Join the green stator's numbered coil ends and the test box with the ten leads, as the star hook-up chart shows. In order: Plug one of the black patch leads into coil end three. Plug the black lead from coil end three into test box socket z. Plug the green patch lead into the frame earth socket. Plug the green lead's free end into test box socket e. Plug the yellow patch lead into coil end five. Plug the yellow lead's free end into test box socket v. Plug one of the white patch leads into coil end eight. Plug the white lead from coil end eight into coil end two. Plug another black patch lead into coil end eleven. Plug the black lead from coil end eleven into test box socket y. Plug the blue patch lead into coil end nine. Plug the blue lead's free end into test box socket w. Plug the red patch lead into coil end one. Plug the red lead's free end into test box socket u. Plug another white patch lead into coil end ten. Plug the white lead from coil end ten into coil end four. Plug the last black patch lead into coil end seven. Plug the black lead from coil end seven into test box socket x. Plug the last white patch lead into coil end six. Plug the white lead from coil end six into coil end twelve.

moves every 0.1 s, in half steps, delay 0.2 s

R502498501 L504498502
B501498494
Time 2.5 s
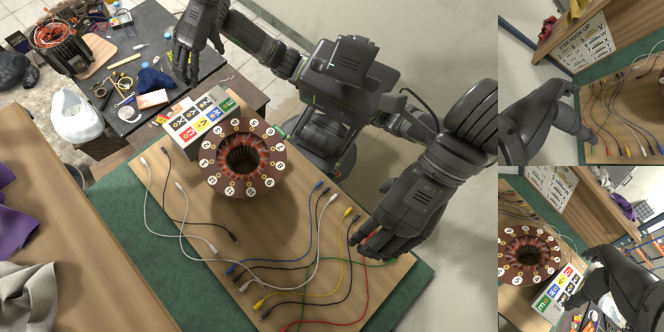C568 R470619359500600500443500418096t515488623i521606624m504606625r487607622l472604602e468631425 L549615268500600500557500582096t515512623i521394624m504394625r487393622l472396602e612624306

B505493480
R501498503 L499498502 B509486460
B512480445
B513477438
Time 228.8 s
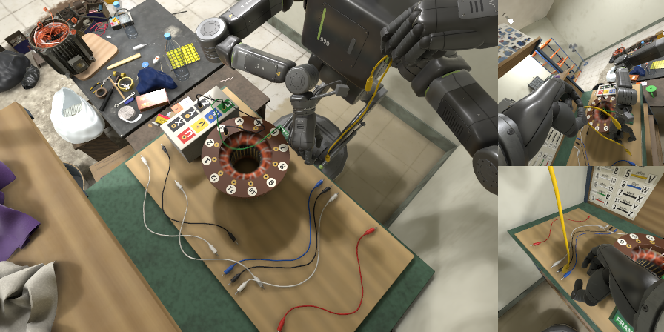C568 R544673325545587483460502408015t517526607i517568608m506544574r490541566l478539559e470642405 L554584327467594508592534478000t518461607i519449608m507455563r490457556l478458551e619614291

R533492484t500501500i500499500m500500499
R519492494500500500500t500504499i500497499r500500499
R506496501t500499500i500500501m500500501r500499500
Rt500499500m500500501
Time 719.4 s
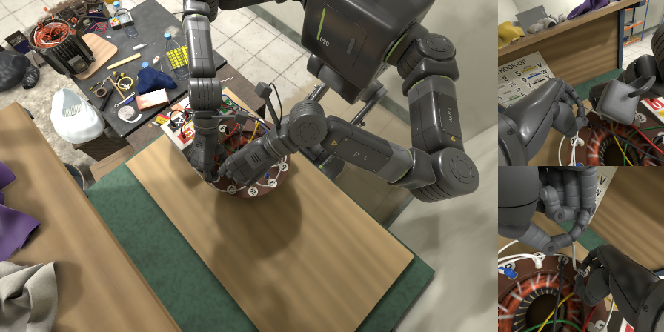C568 R474665309526596490453503412001t518535607i519556609m507545562r490543556l478541551e464616415 L483643304464592517574517565000t518461607i519449608m507455563r490457556l478458551e592626290

hold
R502516505
R503504504
R502494501
R502492501
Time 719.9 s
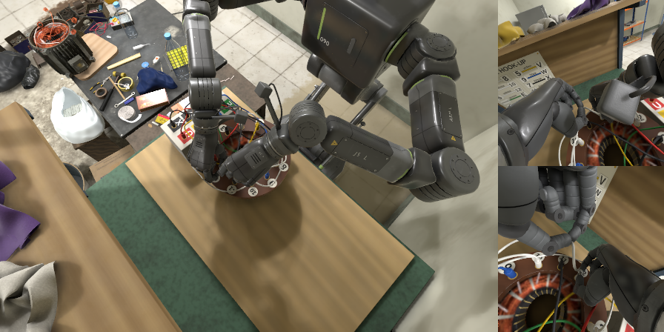C568 R474665309526596490453503412001t518535607i519556609m507545562r490543556l478541551e464615415 L483643304464592517574517565000t518461607i519449608m507455563r490457556l478458551e592626290

hold
hold
hold
hold
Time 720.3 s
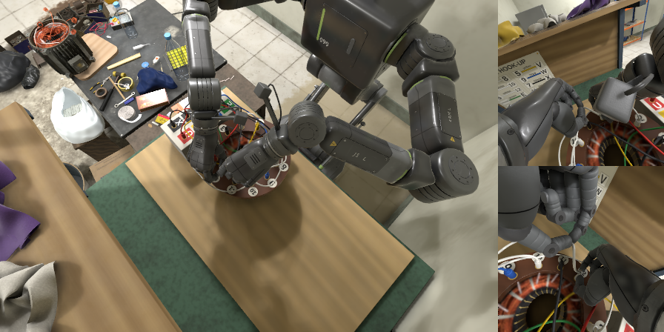C568 R474665309526596491453504412001t518535608i519556609m507545562r490543556l478541551e464614414 L483643304464592517574517565000t518461607i519449608m507455563r490457556l478458551e592626290

R503490504
hold
R503490504t504527478i507473477
hold
hold
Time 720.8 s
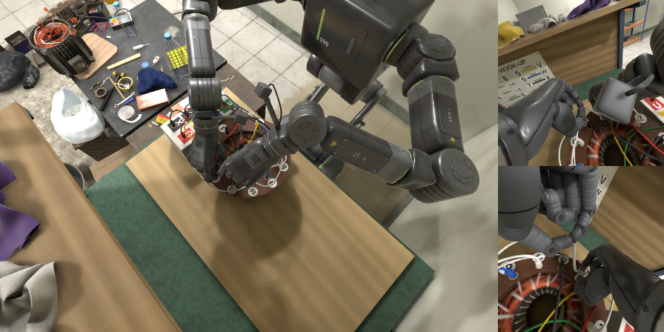C568 R474665309526596491453504412000t517535608i519556610m507545562r490543556l478541551e464614414 L483643304464592517574517565000t518461607i519449608m507455563r490457556l478458551e593625290

R501492503 L499498502
R501496503t503522484i505478484 L497498501i504516488
Rt501508495i502492495 L497498501t501490493i502507493m500500502r500501502l500501501
Rt500499500i500501500 Lt500506499i499490498m500501504r500501503l500501503
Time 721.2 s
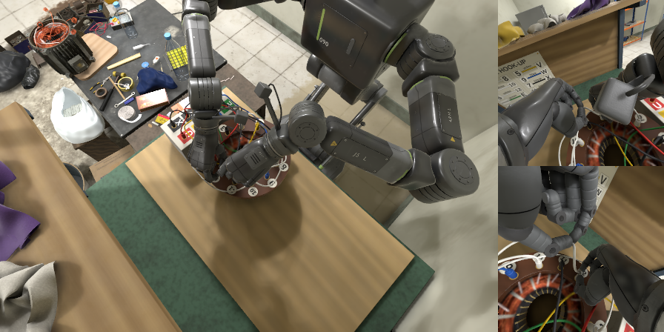C568 R474665309526596491453504412000t517535608i518556610m507545562r490543556l478541551e464614415 L483643304464592517574517565000t518461607i519449608m507455563r490457556l478458551e593625290

Ri500502500 Lt499516499i497478499m500501509r500502508l501503506
Rt500497501i499503500 Lt499521500i497477500m500501506r500501505l501502507
Rt500496500i499505500m500500501r500499501l500500501 Lt499515501i498485501m499500506l501501505
Rt500495499i499507499m500499505r500498504l500500503 Lt499507500m499500504r500500502
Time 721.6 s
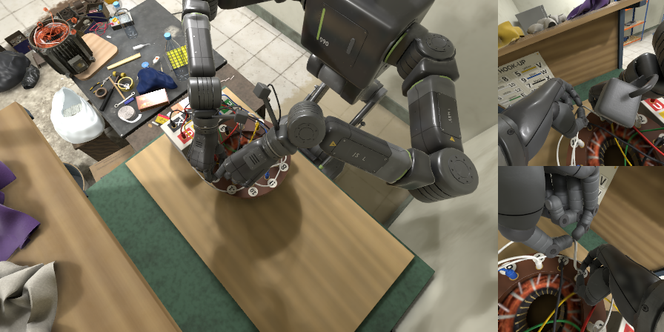C568 R474664309526596490453504412001t517535608i519556609m507545562r490543556l478541551e464614415 L483643303464592517574517565002t517465606i518440607m507457567r490459560l478460554e592625290

Rt501497499i500505499m500498507r500499503l500499503 Lt500502500m500500503l500500501
Rt501499499i500502499m500498508r500498506l501498505 Lr500500502
Rt500501499i500500499m499500506r500499504l500499503 Lr500500502
Rm499500504r500500504l500500503 L501494503
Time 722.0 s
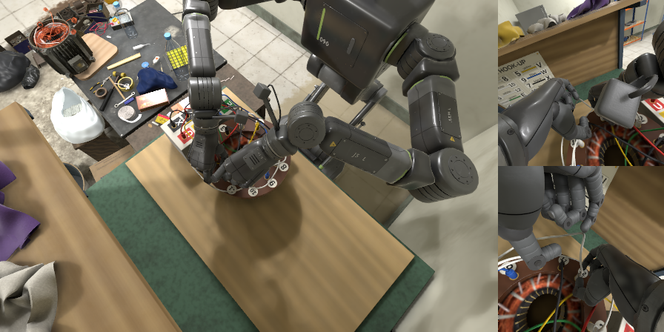C568 R474665309526596491453504412008t517530607i518563609m507543568r490542559l478541554e464614414 L483643303464592517574517565024t516480606i516425607m506457574r490460564l478461559e592626290

Rt500501500m500501503r500500502l500500502 L502472501
R500492504t500497500i499503500m500500502r500500502 L505448498
R500472504t500495500i499504500r500500502 L510428494
R497450505r500500502l501500501 L515422490
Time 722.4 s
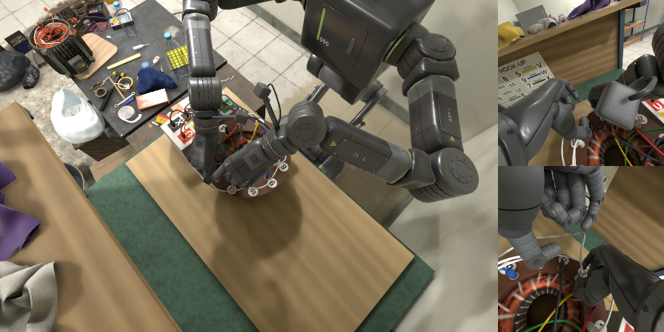C568 R474665309526596491453504412007t517531606i518563608m506543574r490541564l478540558e464614414 L483640303464592517574517566024t517481606i516425607m506457574r490460566l478461559e592623290

R496430512t500498500 L514426487
R493420521r500499501e502462517 L513442489
R493420535l500499501 L507468495
R492426545 L504486502
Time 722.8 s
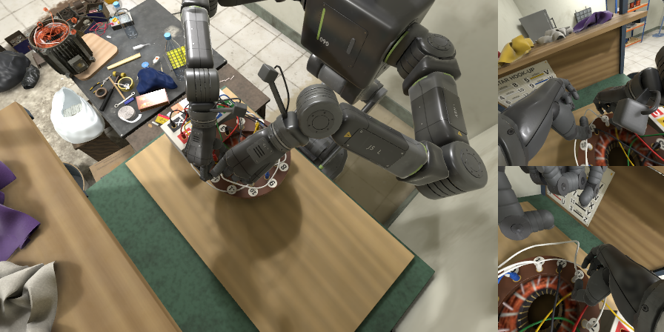C568 R473656310526596491453504412014t517526606i517567608m506543574r490541566l479540559e464611415 L485627301464591517574517565024t517481606i516425607m506457574r490460566l478461559e592619291

R492438545
R494452537
R498472521
hold
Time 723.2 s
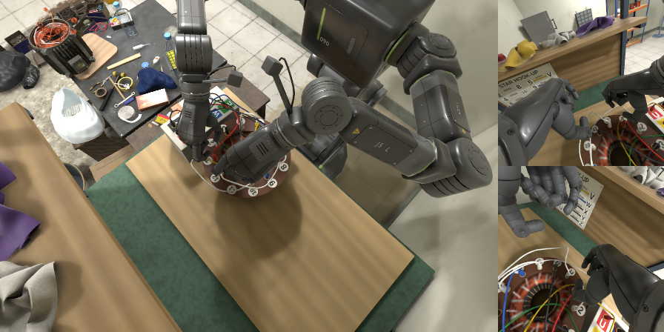C568 R472642317526596490453504412014t517527606i517567608m506543574r490540566l479539560e463604422 L486623300464592517574517565024t517481606i516425607m506457574r490460566l478461559e592617291

hold
hold
hold
hold
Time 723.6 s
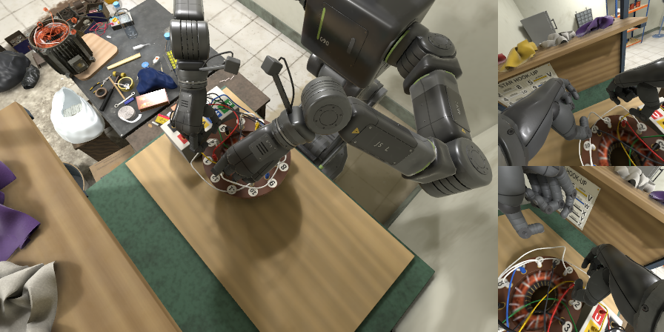C568 R471638320526596491453504412014t517527606i517567608m506543574r490540566l479539560e463603424 L486623300464592517574517565024t517481606i516425607m506457574r490460566l478461559e592617291

R501500503
R501502503 L503496504
hold
hold
hold
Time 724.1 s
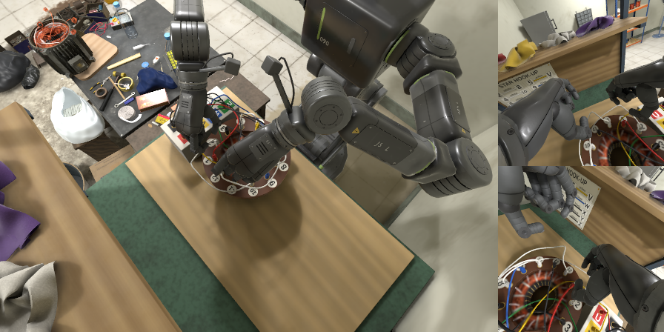C568 R471639320526596491453504412014t517527606i517567608m506543574r490540566l479539560e463603424 L486623300464592517574517565024t517481606i516425607m506457574r490460566l478461559e592617291

R499482527t500497500i500503499 L523496503
R499464554 L546496502
R499450583500502500500t499496500i499504500e486476574 L571494503
R503452598500504500500e486478587 L580492506e571502490
R503464610500506500500t499497500i499503500e487484597 L588492505e579502496
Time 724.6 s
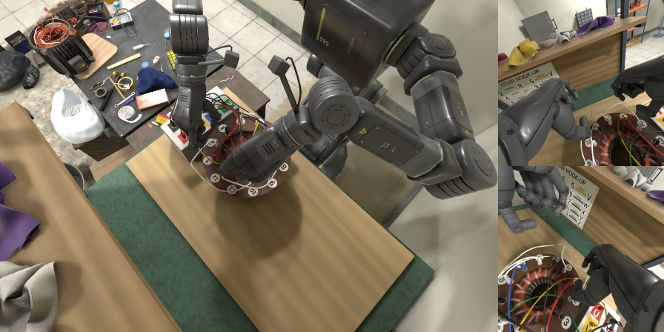C568 R471636324526596491453504412017t517524606i517569607m506543574r490540566l479539560e461602429 L490623300464592517574517565024t517481606i516425607m506457574r490460566l478461559e596617290

R505476615500508500500i500502500e490492605 L591494503
R505486615501508498500 L589494502
R507492616501508498500t500498500i500501500 L590494500
R508492619501510498500t500499500 L592494501
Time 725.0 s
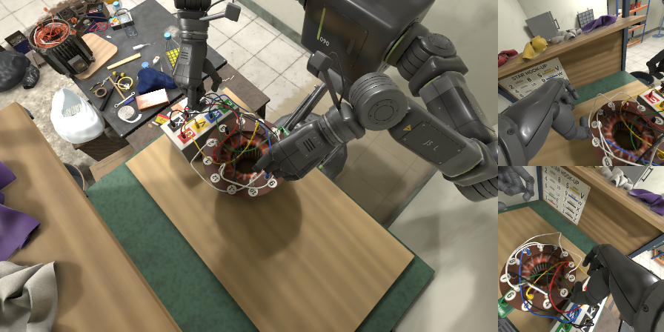C568 R472628348525596489449503414022t516521606i517573608m506543574r490540566l479539560e459598454 L510622300463591517573518566024t517481606i516425607m506457574r490460566l478461559e616619289

R508490617502510501500t500499500i500501500 L591494503
R508490617502510501500 L588494503
R508492610502508501500e521524597 L582494502
R505494593501508498500e524520583 L569496502
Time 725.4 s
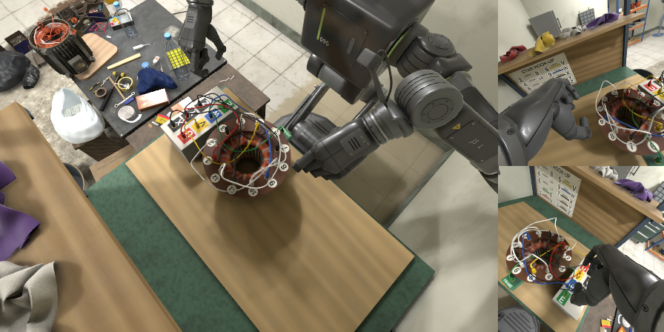C568 R473627369525596487444504417024t516520606i517574608m506543574r490540566l479539560e459601471 L526621300463591517573517566024t517481606i516425607m506457574r490460566l478461559e629621291

R505494573501506498500e520520560 L554496501
R501496541 L530496500
R500498513 L509498500
hold
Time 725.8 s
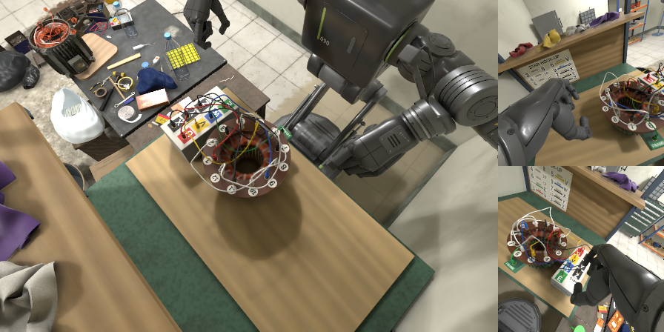C568 R474626388524596485439503421024t516520606i517574608m506543574r490540566l479539560e464606488 L541621301463591517573518566024t517481606i516425607m506457574r490460566l478461559e643623296

hold
hold
hold
L500500500
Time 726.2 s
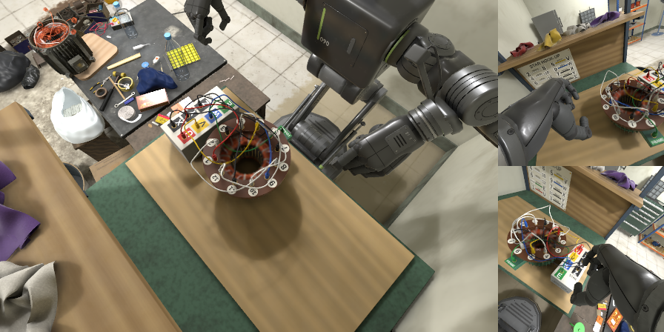C568 R474626390524596486439504421024t516520606i517574608m506543574r490540566l479539560e464607489 L542621301464592517574517565024t517481606i516425607m506457574r490460566l478461559e644623297

R498500499 L499500497
hold
hold
hold
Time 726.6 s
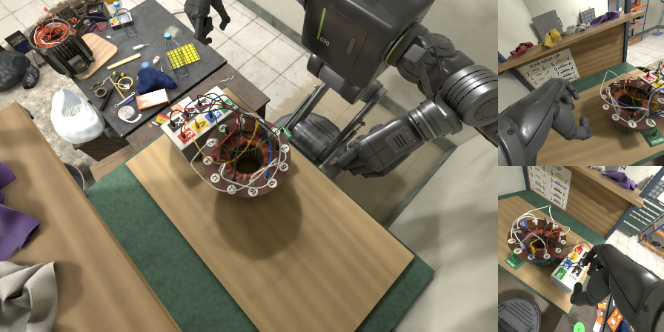C568 R474626390524596486439504421024t516520606i517574608m506543574r490540566l479539560e464607489 L542621300464592517574517565024t517481606i516425607m506457574r490460566l478461559e644623297

hold
hold
hold
hold
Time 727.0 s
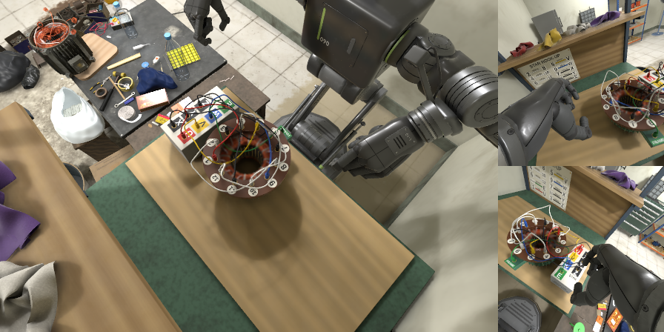C568 R474626390524596486439504421024t516520606i517574608m506543574r490540566l479539560e464607489 L542621300464592517574517565024t517481606i516425607m506457574r490460566l478461559e644623297

hold
hold
hold
hold
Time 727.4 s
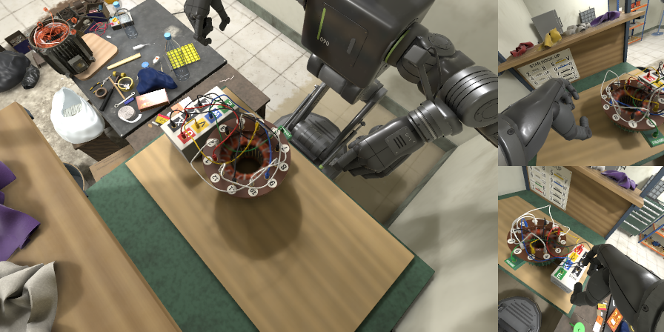C568 R474626390524596486439504421024t516520606i517574608m506543574r490540566l479539560e464607489 L542621300464592517574517565024t517481606i516425607m506457574r490460566l478461559e644623297

done
